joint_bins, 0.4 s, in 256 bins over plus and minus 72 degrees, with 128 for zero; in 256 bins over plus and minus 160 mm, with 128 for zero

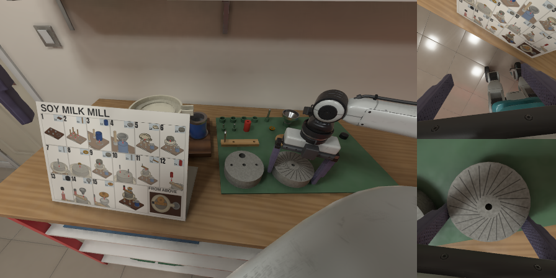R joints 103 102 -112 125 83 -84 73, 284 -446 29, -1 1 -100, -76 -65 0, 127. L joints 146 27 -116 85 -43 99 -129, 417 144 373, 0 0 -100, 0 -100 0, 128. Torso joints 398. Base. Head -30 43. Camera 142 -43 492, 63 -37 -68, -50 -87 0

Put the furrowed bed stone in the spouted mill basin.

129 128 130 128 129 126 128 175 128 128 128 128 128 128 128 255 128 128 128 128 128 128
